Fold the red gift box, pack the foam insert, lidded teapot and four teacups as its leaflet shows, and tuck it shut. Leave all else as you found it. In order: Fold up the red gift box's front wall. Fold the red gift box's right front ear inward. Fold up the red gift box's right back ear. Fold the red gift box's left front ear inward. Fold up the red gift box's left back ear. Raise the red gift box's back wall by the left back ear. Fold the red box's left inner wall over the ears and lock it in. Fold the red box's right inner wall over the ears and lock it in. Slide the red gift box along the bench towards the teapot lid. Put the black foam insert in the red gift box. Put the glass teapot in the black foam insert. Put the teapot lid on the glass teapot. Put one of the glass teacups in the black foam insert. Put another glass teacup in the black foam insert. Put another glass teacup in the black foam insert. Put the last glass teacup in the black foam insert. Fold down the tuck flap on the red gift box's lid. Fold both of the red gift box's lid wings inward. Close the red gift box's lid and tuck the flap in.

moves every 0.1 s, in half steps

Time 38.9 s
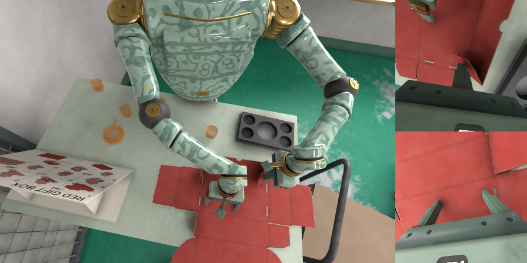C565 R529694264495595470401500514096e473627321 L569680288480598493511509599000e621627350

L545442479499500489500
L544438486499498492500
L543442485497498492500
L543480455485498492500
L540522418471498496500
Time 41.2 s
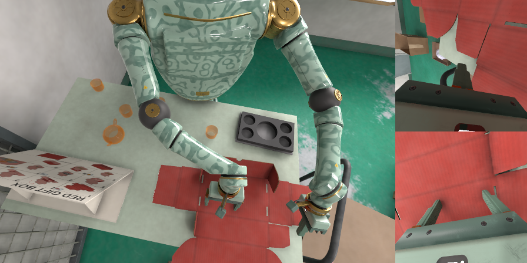C565 R529694264495595470401500514096e473627320 L596689243494582443509558581000e611635345

L497524500
L495542503
L495544503
L497530500
L500516497
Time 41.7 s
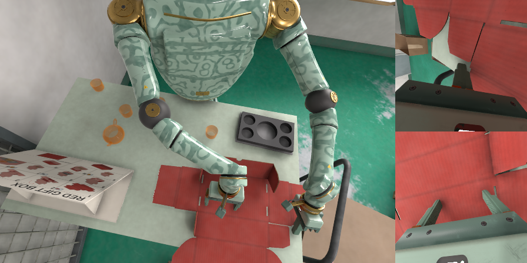C565 R529694264495595470401500514096e473627320 L595695244494581442509558581000e610638345

L501516499
hold
hold
L499512499
L494508498
L487506499
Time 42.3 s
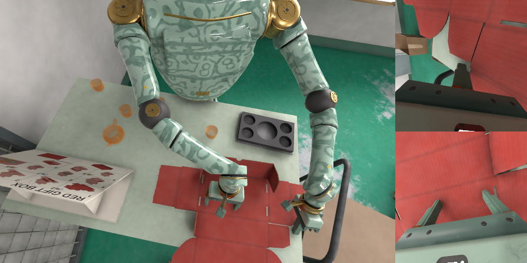C565 R529694264495595470401500514096e473627320 L595695244494581442509558581000e610638345

L482506500
L484506500
hold
hold
hold
L494506498
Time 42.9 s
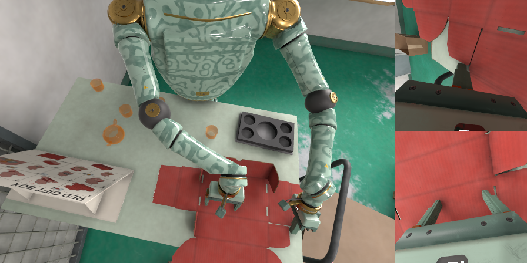C565 R529694264495595470401500514096e473627320 L593695244494582442509558581000e610639345

L491506498
hold
hold
L490506499
L489506498
L487506499
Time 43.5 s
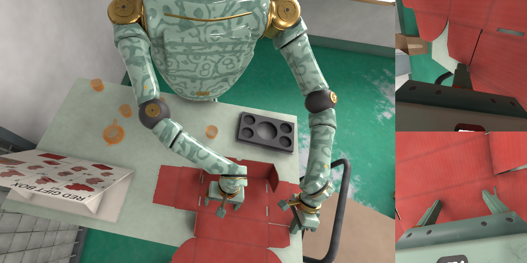C565 R529694264495595470401500514096e472627320 L593695244495582442509558581000e609639345

hold
hold
L489506498
L489504498
L489496498
L487486499
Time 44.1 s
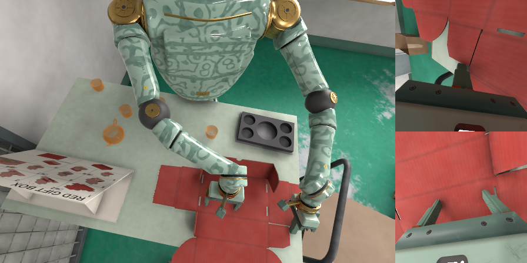C565 R529694264495595470401500514096e472627320 L592695244495582443510558581000e610639345

L484476500
L482474500
L480474498
L480478498
L483488498
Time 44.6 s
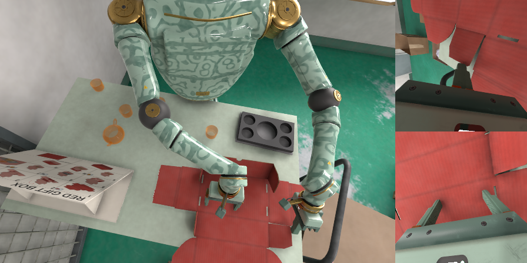C565 R529694264495595470401500514096e472627320 L591688245495582443510558581000e611636345

hold
hold
hold
L500518497
L510532495
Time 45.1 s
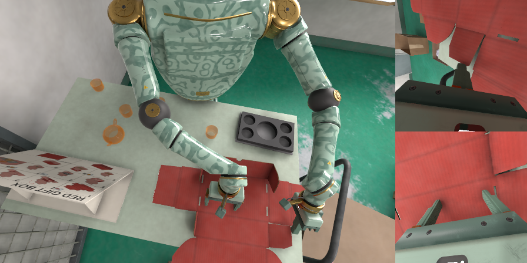C565 R529694264495595470401500514096e473627320 L591690245495582443510558581000e611636345

L512540495
L510536495
L500524497
L492506501
L486488501
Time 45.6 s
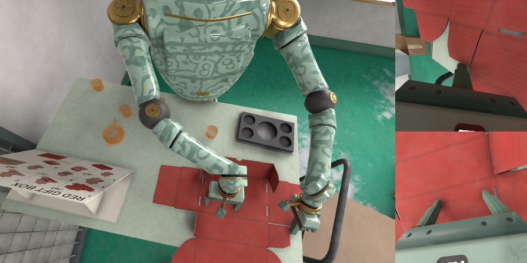C565 R529694264495595470401500514096e473627320 L592695244494582442509558581000e609639345

L483474501
L476464503
L470462503
L456462504e505484494
L441466507502504504500
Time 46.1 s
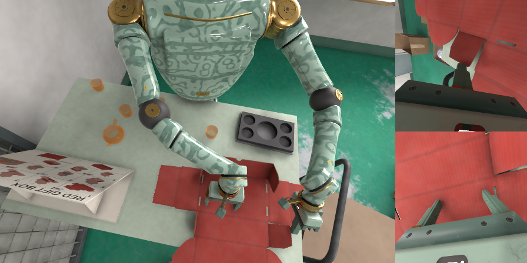C565 R529694264495595470401500514096e472627320 L588683245495581442509558581000e612635345

L422478506502506507500
L408498504503506508500
L401524501505508510500
L409552494508508509500
L434574490507506507500
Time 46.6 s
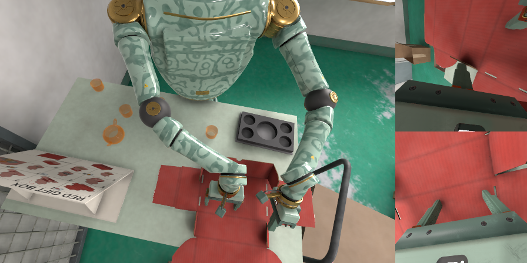C565 R529694264496595469401500514096e473627321 L566682246487582444510558581000e607635342

L461578490506502502500
L464540498
L473530503
L476530503
L480528501
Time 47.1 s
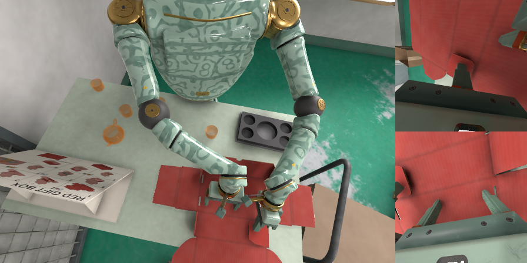C565 R529694264496595470401500514096e472627320 L558693246485582444510557581000e599640340

L499502499
L517480496
L534464492500500500500
L541458493499498499500
L549456493500496497500
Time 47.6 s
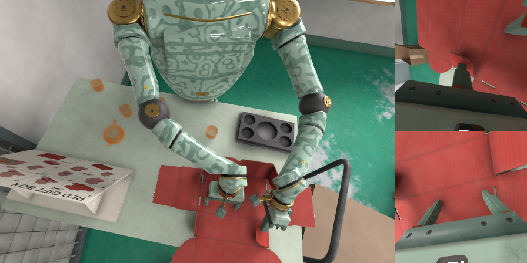C565 R529694264496595470401500514096e472627320 L565685246486581443509558581000e603638341

L556452494501496496500
L559450499501496493500
L554452502500494497510
L531470498504476514509
L509488490505454531511
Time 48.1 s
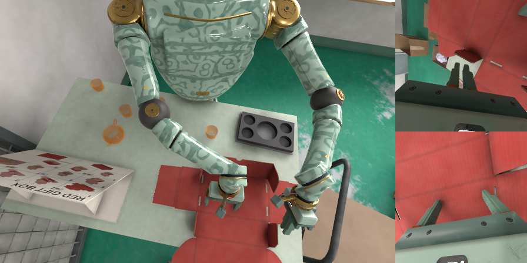C565 R529694264496595470401500514096e472627320 L576674245491582443496557582008e610633343

L495500485507444538500
L493500483505442539508
L492500485505442539500
L495500485505442539507e485500490
L493502486507444538500
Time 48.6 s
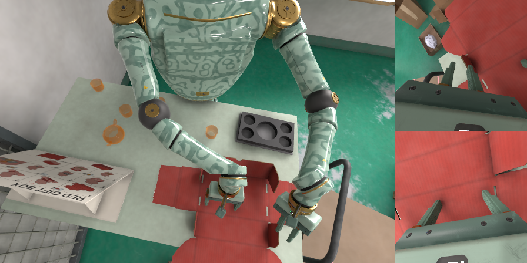C565 R529694264496595470401500514096e472627320 L575673242492581442437541566028e606634340

L495500485507444538507
L495500485505444539500
L495500485505442539508
L495502488505444539500
L495508488504448535500
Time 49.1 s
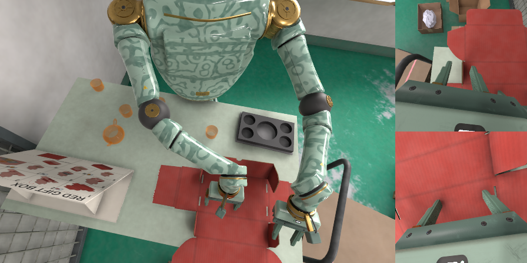C565 R529694264496595470401500514096e472627320 L573673239493582443404509525043e601635338

L496532489503464524500
L497554492502480513500
L501562496
L501556499501498501478
L501536499
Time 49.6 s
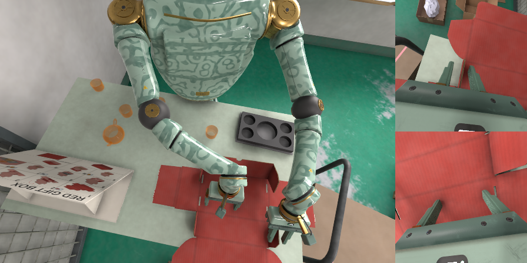C565 R529694264496595470401500514096e472627320 L573685238494582443401500511022e596639338

R500524500 L500514497500500500465
hold
L510502498
hold
L510502498500500497500
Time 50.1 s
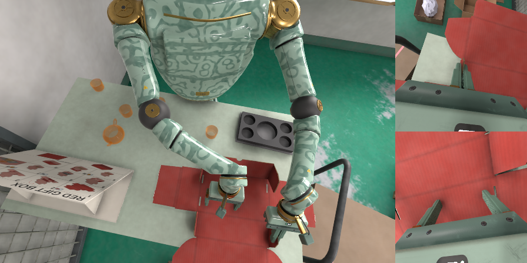C565 R529694264496595470401500514096e473627320 L571686238492582443401499512002e596640338

hold
hold
hold
L511494512501500496504
L512484529504500496500
L507480541510500495500
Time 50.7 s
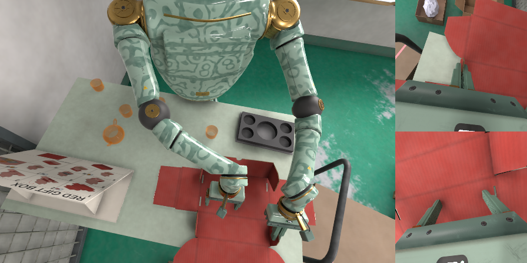C565 R529694264496595470401500512096e472627320 L572685241493582443401499511003e599641340

L506482545517502496500
L501488547521504497500
L500490548525504498504
L496494534520504499500
hold
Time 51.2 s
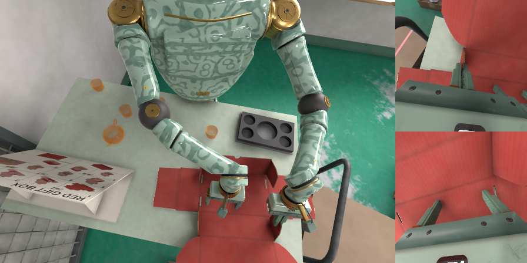C565 R530694265496596471401500512096e472627320 L574682251496589454400501509003e603640342

hold
hold
L500500527501498501500e524500516
L509504550504490501500
L508514566516492500500
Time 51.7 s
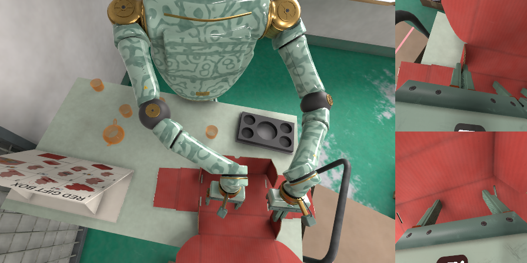C565 R530694265496596471401500512096e473627321 L574681255498589454400500505002e607640345

L508526566531498498504
L505542563540502498500
L506550556541502496500
L505542537530500497500
L505528515
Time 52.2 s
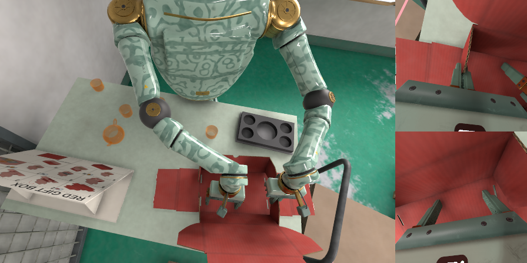C565 R529694265496595471401500512096e473627321 L575686269498596473400499504002e609640346

hold
hold
L503514500
hold
hold
L503522505501498499490
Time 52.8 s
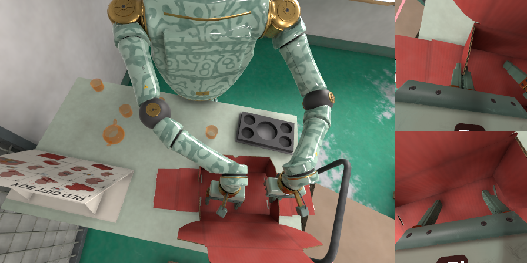C565 R529694265496595470401500512096e473627321 L575687270498597476400499504002e609640346

L502528513501496499500
L504534517504496498500
L504538517
L504538514511498499500
L506538511514498499500
